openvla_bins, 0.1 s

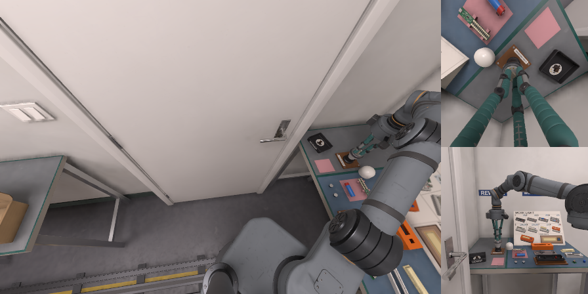R 651 17 801, 0 53 85, -99 10 -6, 15. Base. Camera 793, 0 -52 -85

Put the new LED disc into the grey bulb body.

128 129 129 128 128 128 20 128 128 128
